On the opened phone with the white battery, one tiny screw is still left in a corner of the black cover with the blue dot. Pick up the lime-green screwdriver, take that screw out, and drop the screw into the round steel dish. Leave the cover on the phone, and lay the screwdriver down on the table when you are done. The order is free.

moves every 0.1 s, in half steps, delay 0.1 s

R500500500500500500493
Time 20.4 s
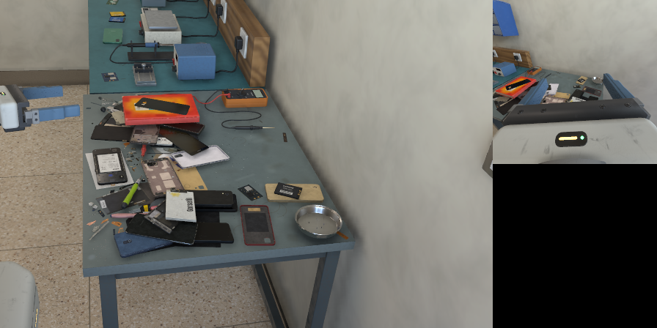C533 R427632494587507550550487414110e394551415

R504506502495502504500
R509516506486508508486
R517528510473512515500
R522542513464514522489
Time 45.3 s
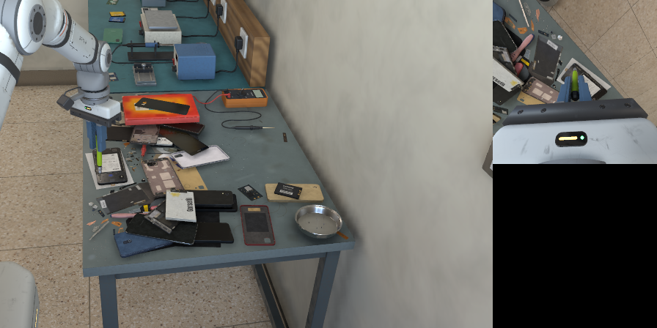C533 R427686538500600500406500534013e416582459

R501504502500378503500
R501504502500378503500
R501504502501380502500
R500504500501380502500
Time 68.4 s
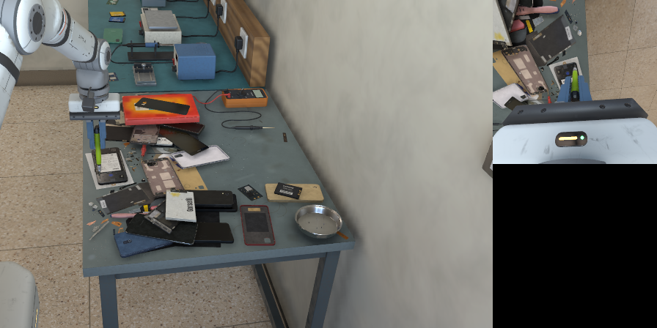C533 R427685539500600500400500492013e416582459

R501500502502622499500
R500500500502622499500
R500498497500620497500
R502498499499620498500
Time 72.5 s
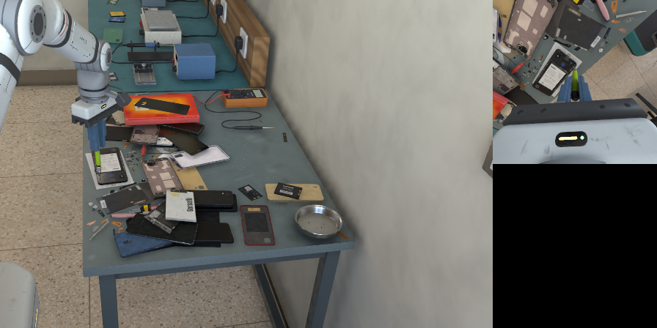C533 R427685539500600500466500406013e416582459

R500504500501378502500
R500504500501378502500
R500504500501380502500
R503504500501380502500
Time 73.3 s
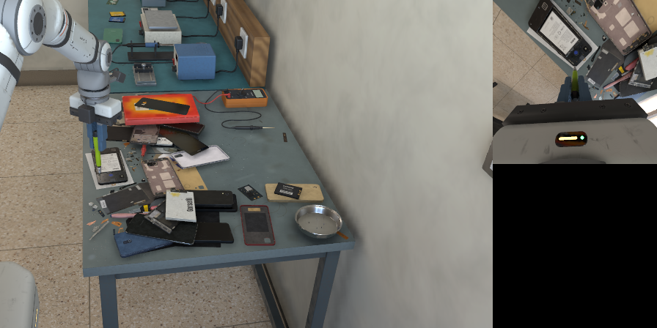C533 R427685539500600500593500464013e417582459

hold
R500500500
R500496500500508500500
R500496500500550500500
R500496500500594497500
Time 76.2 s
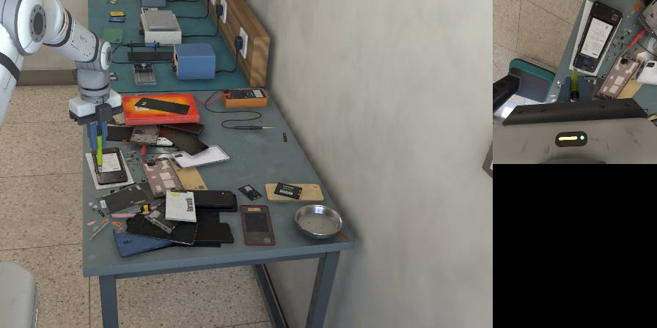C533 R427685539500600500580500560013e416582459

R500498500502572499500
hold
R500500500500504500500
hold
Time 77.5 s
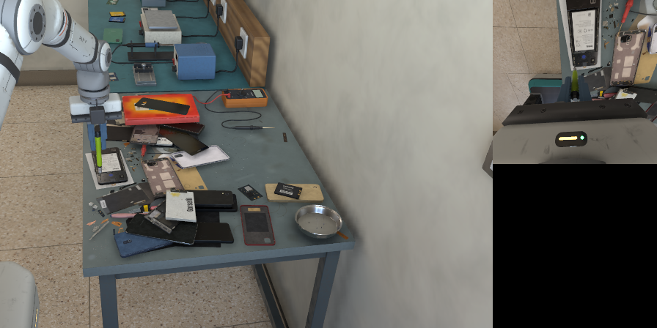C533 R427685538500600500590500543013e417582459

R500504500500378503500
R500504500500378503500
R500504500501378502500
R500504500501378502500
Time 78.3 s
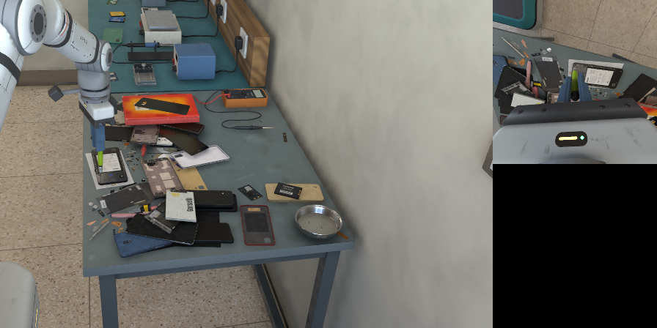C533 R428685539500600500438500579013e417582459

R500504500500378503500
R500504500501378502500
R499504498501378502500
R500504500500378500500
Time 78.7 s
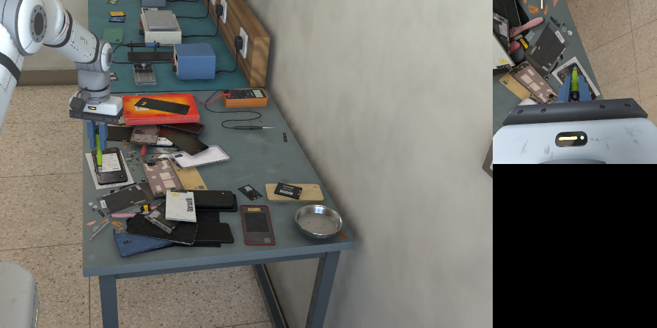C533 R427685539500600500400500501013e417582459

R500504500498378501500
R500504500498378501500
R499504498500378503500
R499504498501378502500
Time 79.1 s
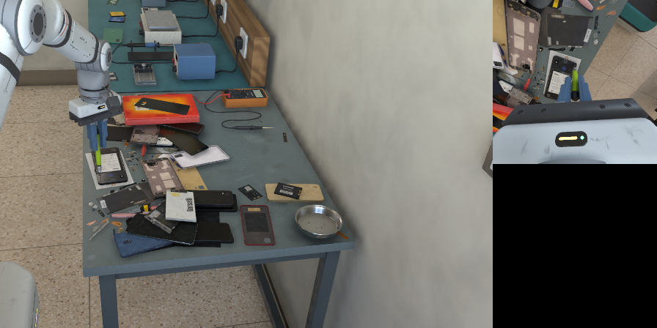C533 R427685539500600500437500422013e417582459

R499504498501378502500
R500504500500378503500
R502504499500380503500
R502504499500380503500
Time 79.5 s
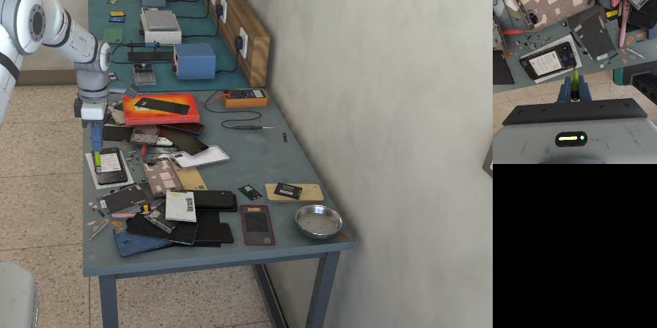C533 R427685539500600500522500402013e416582459

R502504499501378502500
R500504500500386500500
R500504500500428500500
R500504500500472500500
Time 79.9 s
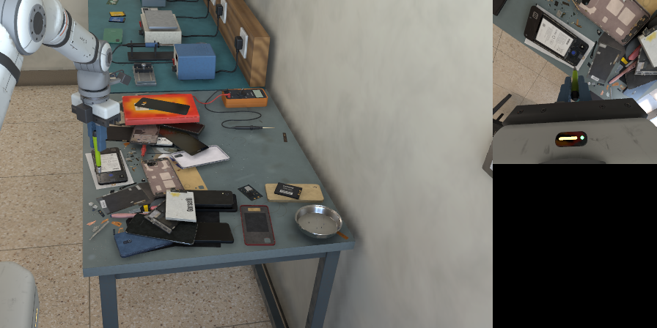C533 R427685538500600500588500453013e416582459

hold
hold
R500500500
R500496500500508500500
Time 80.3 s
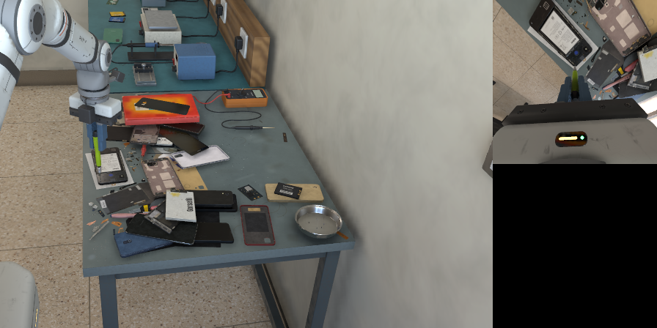C533 R427685538500600500593500464013e416582459

R500494500500550500500
R500496500499594498500
R500498500500616497500
R498500501500618497500
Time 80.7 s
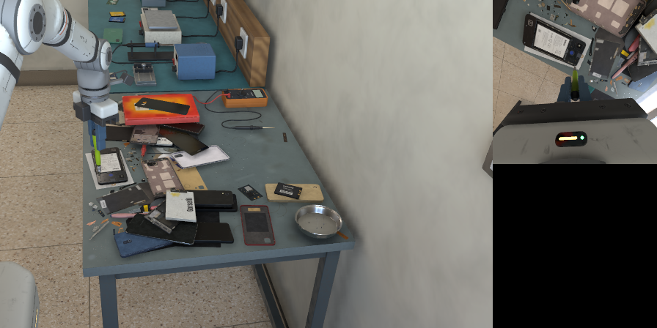C533 R427685539500600500567500426013e417581458

R497498500500620497500
R500500500499620498500
R500500500499620498500
R500500500500620497500
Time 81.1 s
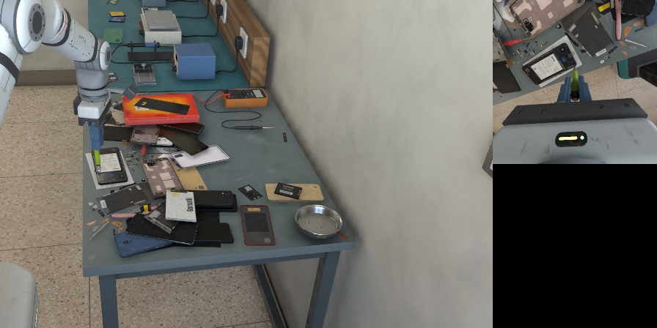C533 R427685539500600500485500401013e416581458

R498500501500620497500
R498498501500620497500
R501500502499620498500
R501500502500620500500
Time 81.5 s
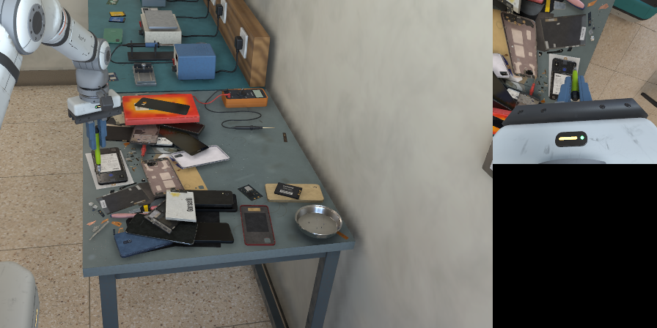C533 R427685539500600500413500450013e416582459

R503500500502620499500
R502500499500620497500
R500500500499622498500
R500500500499622498500
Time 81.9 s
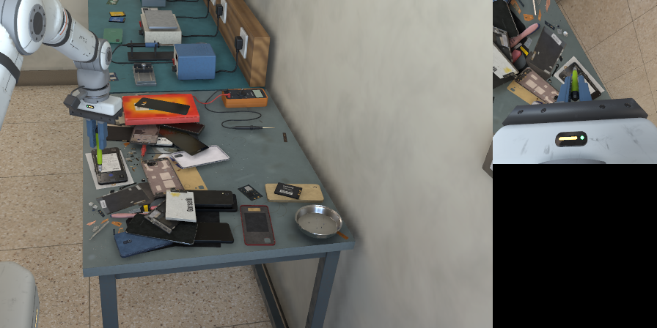C533 R427685539500600500407500536013e416582459

R502500499500620497500
R502498499500620497500
R500498500500620497500
R500500500500620497500
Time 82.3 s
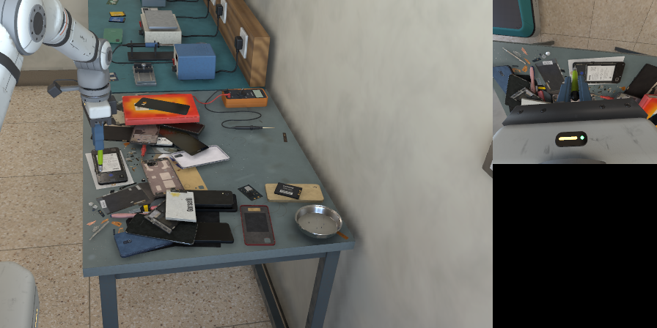C533 R428685539500600500471500596013e417582459

R500500500500620497500
R502500499502620499500
R502500499502620499500
R500498497500620497500
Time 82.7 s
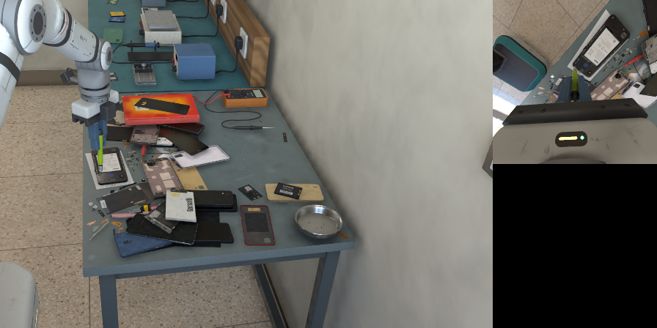C533 R428685539500600500556500583013e417582459

R499498498499620498500
R499500498500612497500
R500500500500572497500
R500498500500526500500
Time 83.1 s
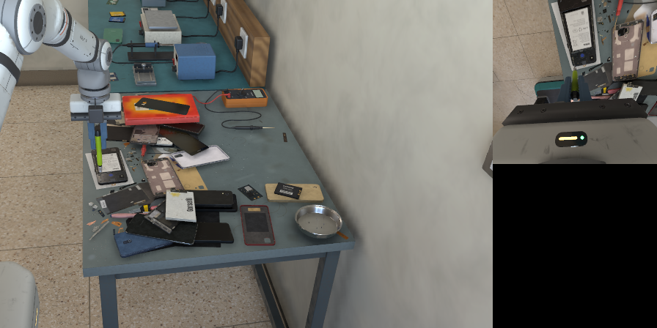C533 R428685538500600500599500515013e417581458

hold
R500500500500500500500
hold
hold
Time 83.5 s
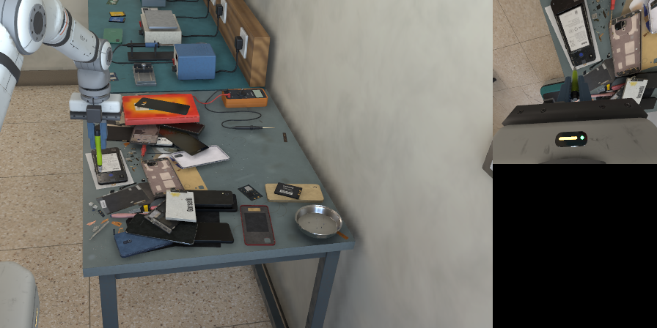C533 R428685539500600500600500510013e417581458

R500500500
R500502500
R499506498
R499506498500492500500
R500504500501452502500
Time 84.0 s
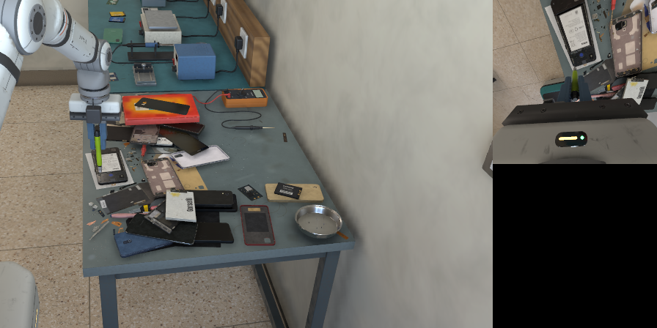C533 R427685539500600500600500510013e416582459

R501504502500406503500
R501504502500384503500
R500504500500378503500
R500504500501378502500
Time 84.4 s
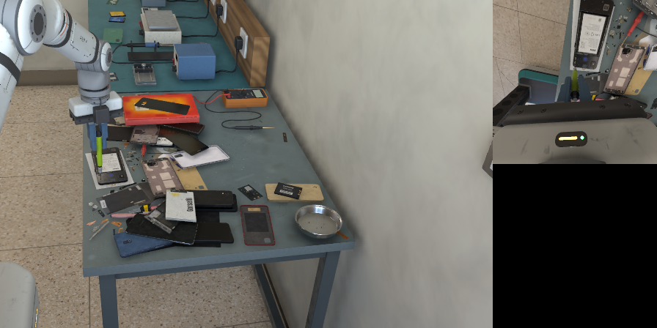C533 R428685539500600500579500562013e417582459

R500504500501378502500
R498504501500378503500
R498504501500378503500
R498504501500378503500
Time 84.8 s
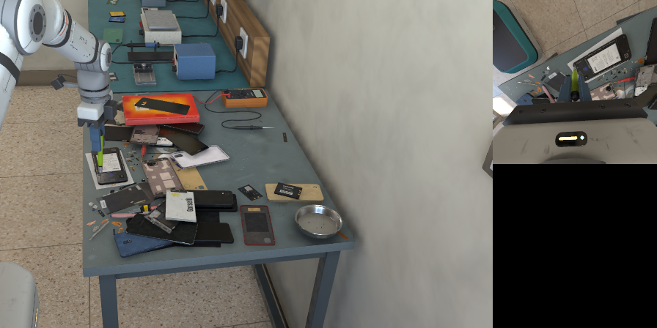C533 R428685539500600500500500600013e417582459

R498504501500378503500
R498504501500378503500
R500504500500378503500
R500504500500378503500
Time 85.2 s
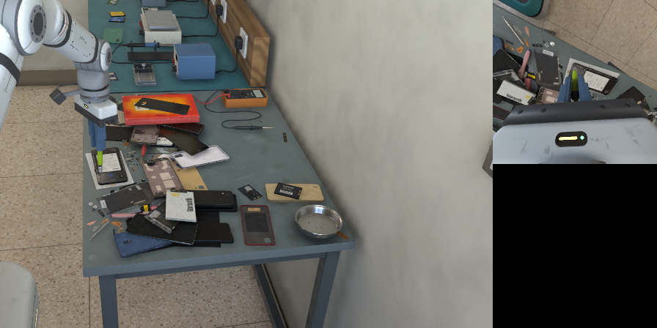C533 R427685539500600500422500563013e416582459

R499504498500378503500
R499504498501380502500
R499504498501380502500
R500504500500378503500
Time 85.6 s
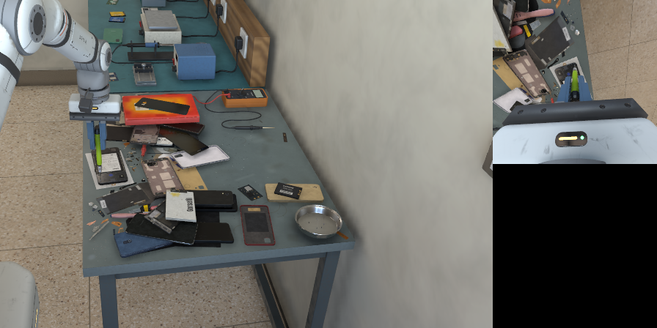C533 R427685539500600500402500479013e416582459

R500504500500378503500
R500504500500378503500
R499504498500378503500
R499504498500378503500
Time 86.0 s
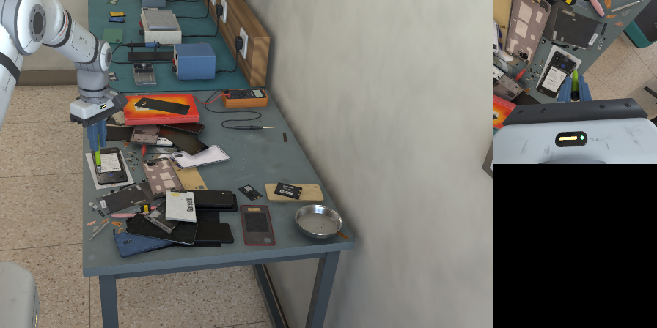C533 R427685539500600500456500410013e416582459

R499504498500378503500
R502504499501378502500
R502504499501378502500
R502504499500378503500
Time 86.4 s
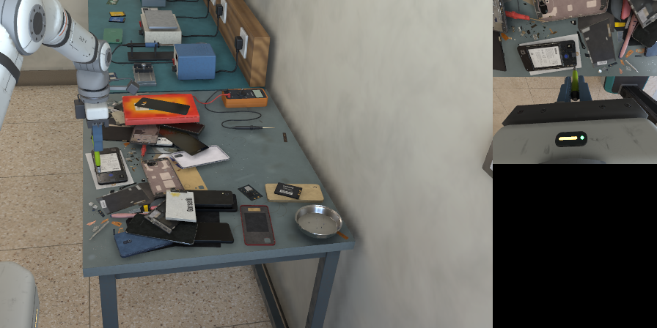C533 R427685539500600500542500409013e416582459

R500504500498386501500
R500504500500428500500
hold
hold
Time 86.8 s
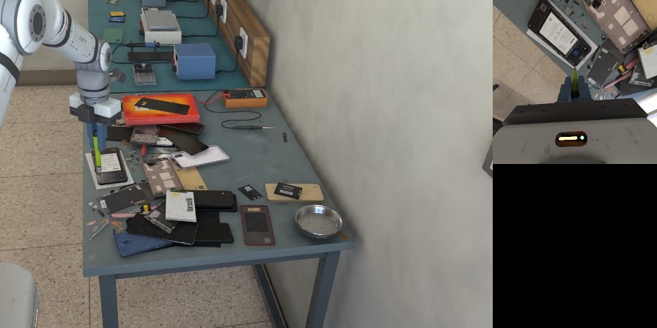C533 R427685539500600500593500463013e416582459

hold
R500502500
R500500500500498500500
hold
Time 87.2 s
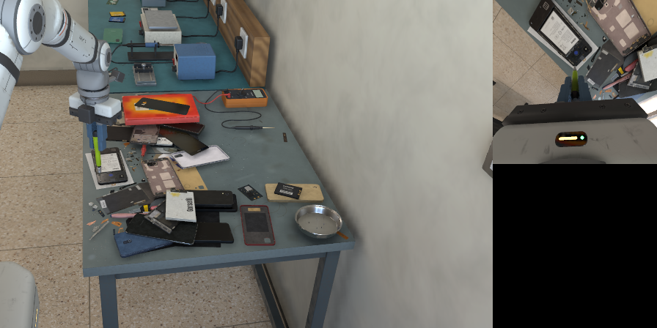C533 R427685538500600500593500464013e416582459

R500498500
hold
hold
R500498500
R500496500
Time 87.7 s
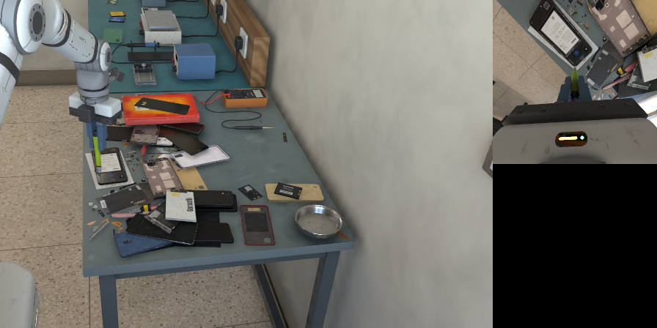C533 R427685538500600500594500465013e416581458

hold
hold
R500496500
R500494500
R500492500
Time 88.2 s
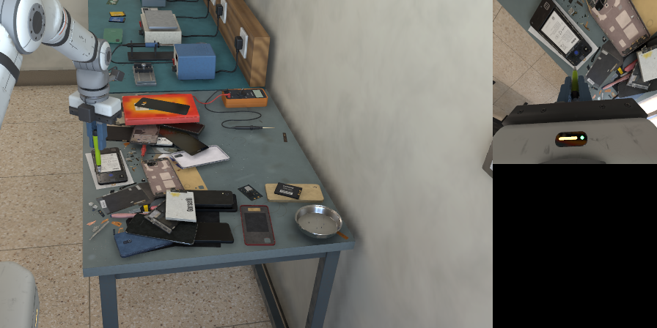C533 R427685539500600500594500465013e416581458

R500488500
R500482500
R500476500
R500474500
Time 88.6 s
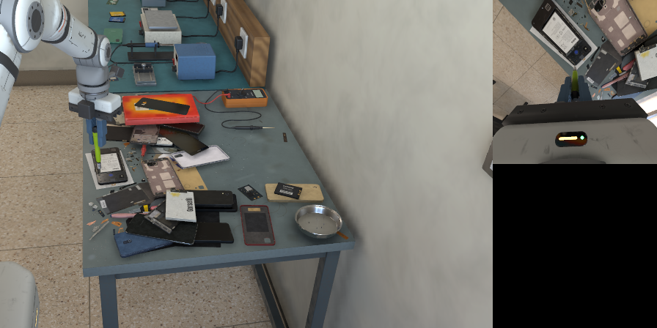C533 R427682538500600500594500465013e416580457

R500474500
R500484500
hold
hold
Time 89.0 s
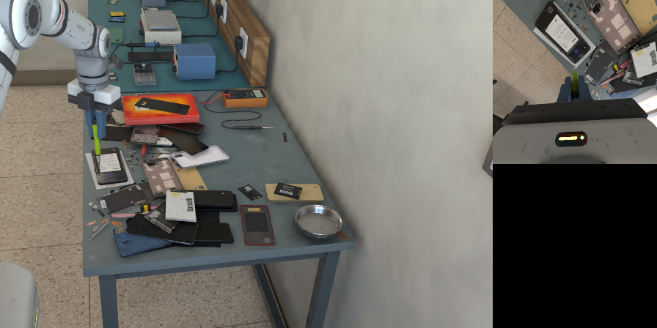C533 R427677539500600500594500465013e416578456

hold
R510490497500512500500
R524478492502524499500
R555472484500532497500
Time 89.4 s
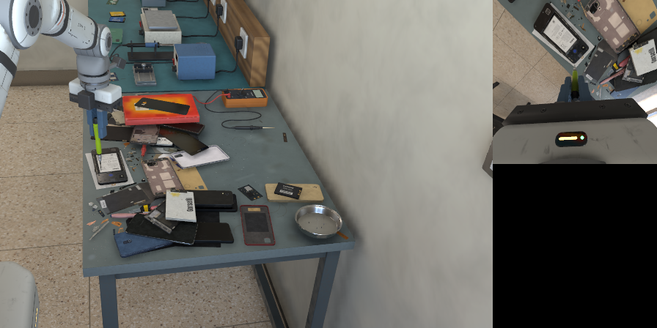C533 R429676538500600500591500459013e416578456

R581474475500534497500
R601476472500532497500
R612480470500530497500
R615484470502528499500
